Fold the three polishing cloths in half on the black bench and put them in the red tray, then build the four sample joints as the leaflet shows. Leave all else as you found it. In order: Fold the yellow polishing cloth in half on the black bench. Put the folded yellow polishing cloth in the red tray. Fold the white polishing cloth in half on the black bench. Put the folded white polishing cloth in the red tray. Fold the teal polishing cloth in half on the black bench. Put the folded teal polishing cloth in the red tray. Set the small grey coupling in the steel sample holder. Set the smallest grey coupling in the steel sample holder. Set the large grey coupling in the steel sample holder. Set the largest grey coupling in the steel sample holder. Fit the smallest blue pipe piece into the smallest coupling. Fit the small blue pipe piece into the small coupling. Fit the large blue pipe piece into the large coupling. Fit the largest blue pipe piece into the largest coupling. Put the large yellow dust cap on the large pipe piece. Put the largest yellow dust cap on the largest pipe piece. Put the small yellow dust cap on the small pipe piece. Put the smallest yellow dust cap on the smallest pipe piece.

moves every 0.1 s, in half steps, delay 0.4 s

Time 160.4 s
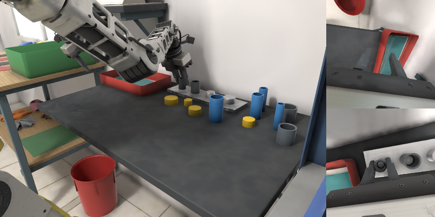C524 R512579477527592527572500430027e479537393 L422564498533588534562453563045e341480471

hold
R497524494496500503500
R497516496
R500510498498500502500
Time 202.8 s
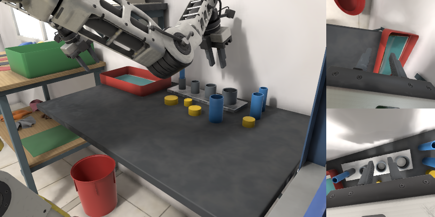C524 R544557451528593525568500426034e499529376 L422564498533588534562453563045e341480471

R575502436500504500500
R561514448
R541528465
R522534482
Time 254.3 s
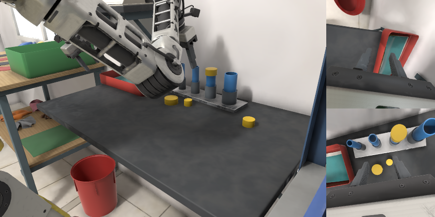C524 R511555451527592527572500430057e492539373 L422564498533588534562453563045e341480471

R500548500
R500546500
R500546500
R500546500
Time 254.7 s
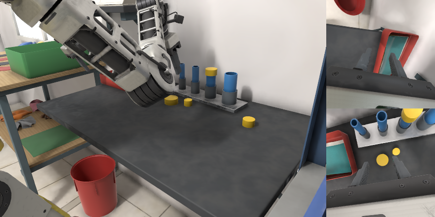C524 R500560451527593527572500430057e487544373 L422564498533588534562453563045e341480471

R500546500
R500542500
R500528500
hold
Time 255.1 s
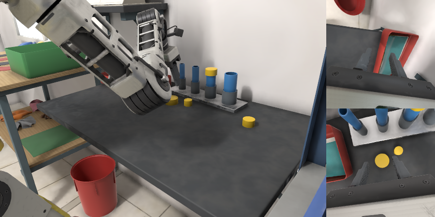C524 R500570451526593527572500430057e486546369 L422564498533588534562453563045e341480471

hold
hold
R500510500
R500520500
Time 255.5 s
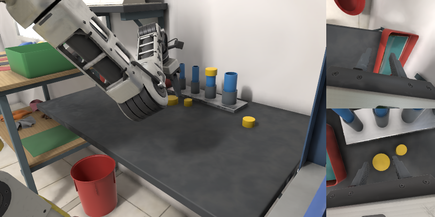C524 R500579451526593527572500430057e484548367 L422564498533588534562453563045e341480471

R500524500
R500522500
R500520500
R500518500
R500510500
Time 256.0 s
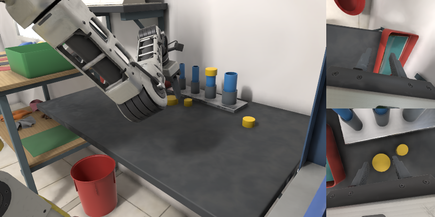C524 R500581451526593527572500430057e483549367 L422564498533588534562453563045e341480471

hold
hold
R500500500500500500482
hold
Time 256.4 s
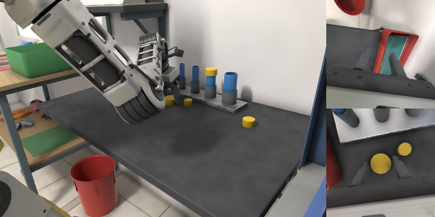C524 R500585451526593527572500430057e482550366 L422564498533588534562453563045e341480471

hold
hold
hold
hold
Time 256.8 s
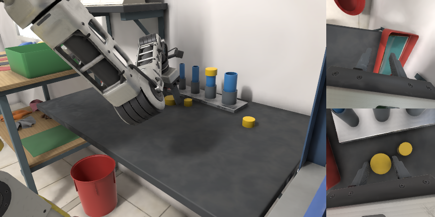C524 R500586451526593527572500430047e482550366 L422564498533588534562453563045e341480471

R500476500
R500452500
R502440500e518484511
R500442500
R500444500
R500442502
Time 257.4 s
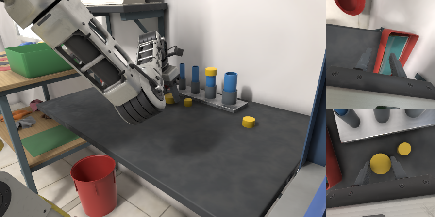C524 R500583451526593527572500430047e483550366 L422564498533588534562453563045e341480471

R500442502
R500442500
R500442500
R500446500
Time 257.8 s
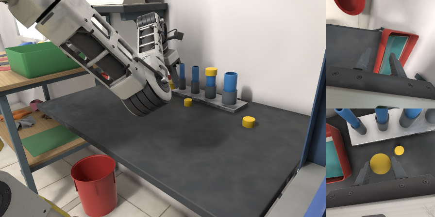C524 R500570451526593527572500430047e486546369 L422564498533588534562453563045e341480471

R510460498
R525474494
R556490485
R584498479
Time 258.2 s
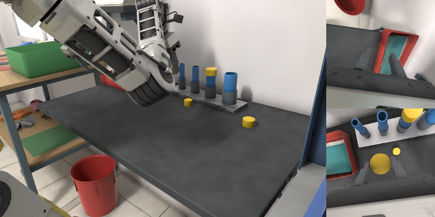C524 R500556451526593527572500430047e488542374 L422564498533588534562453563045e341480471

R595500475
R597500475
R597500475
R595500475
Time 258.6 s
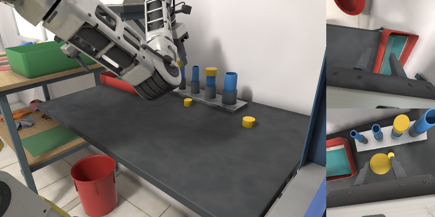C524 R509553449526593527572500430047e491540374 L422564498533588534562453563045e341480471

R595498475
R591500475
R568506481
R539514490
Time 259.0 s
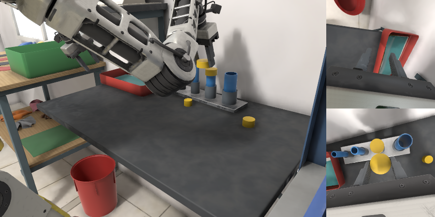C524 R530553444526593527572500430047e498536368 L422564498533588534562453563045e341480471

R515516496
R504514499
R500508500
hold
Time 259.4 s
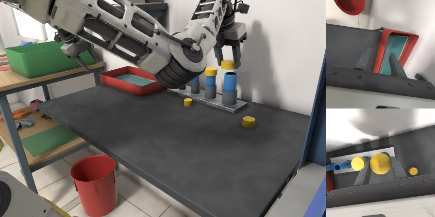C524 R546554439526593527572500430047e502531365 L422564498533588534562453563045e341480471

hold
R500506500
R500510500
R498512500
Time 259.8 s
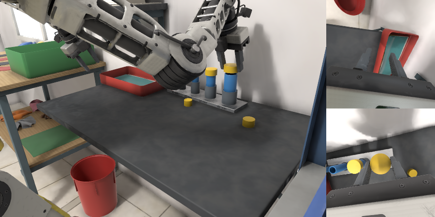C524 R548556439526593527572500430047e502531365 L422564498533588534562453563045e341480471

R498512500
R500512500
R500512500
R500510500
R500510500
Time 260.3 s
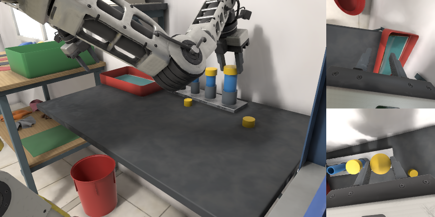C524 R547558439526593527572500430047e502532364 L422564498533588534562453563045e341480471

R500512500
R500512500
R498512498
R498514498498500502500
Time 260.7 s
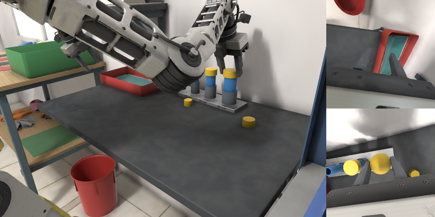C524 R547560439526593527572500430047e501533364 L422564498533588534562453563045e341480471

R497520496
R497526494
hold
hold
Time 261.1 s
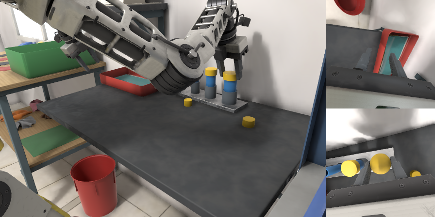C524 R547562439526593527572500430047e501534363 L422564498533588534562453563045e341480471

R497520496
R498514498
R500508498496500503500
R500502500498500500512
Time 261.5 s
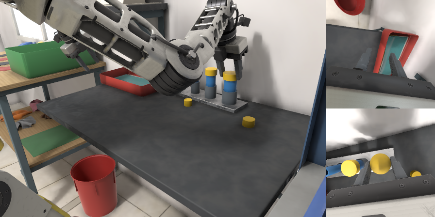C524 R547562439527592528572500430047e500534363 L421564498533588534561453563045e341480471

hold
R500500500
hold
hold
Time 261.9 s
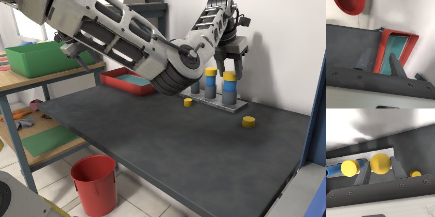C524 R547562439526593527572500430047e501534363 L422564498533588534562453563045e341480471

hold
R500478500
R501458496
R503464481
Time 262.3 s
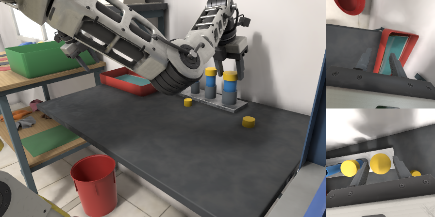C524 R547562439526593527572500430059e501534364 L422564498533588534562453563045e341480471

R506484463500500500494
R509496442500504500500
R511498431500508500494
R512500425500510500500
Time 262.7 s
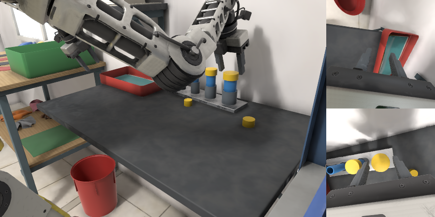C524 R548557438527593527572500430059e502532364 L422564498533588534562453563045e341480471

R512500425500510502495
R511500425500508502500
R511502427498508500500
R510516438
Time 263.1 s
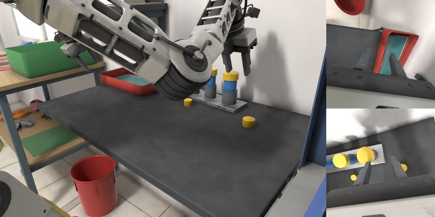C524 R550555426528593526569500428048e503533354 L422564498533588534562453563045e341480471

R509530452
R504546473
R501556492
R500560500
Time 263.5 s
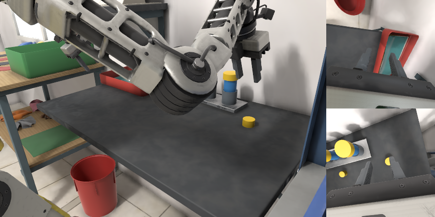C524 R552556410529593524564500423043e502533341 L422564498533588534562453563045e341480471

R500560500
R500560500
R500556500
R500536500
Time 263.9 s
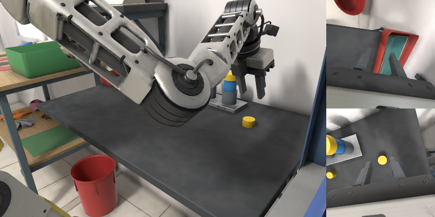C524 R553566405529593524564500424043e499536335 L422564498533588534562453563045e341480471

R500512500
hold
hold
R500508500
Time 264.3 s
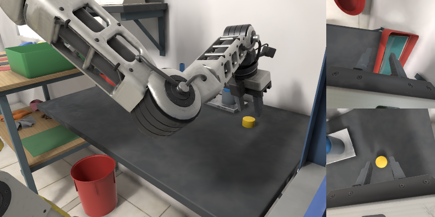C524 R553578405529593524564500423043e495539335 L422564498533588534562453563045e341480471

R500518500
R500526500
R500524500
R500522500
R500518500
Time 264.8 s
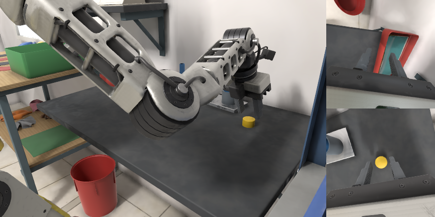C524 R553579405529593524564500423043e495540334 L422564498533588534562453563045e341480471

R500510500
hold
R500500500
R500500500500500500481
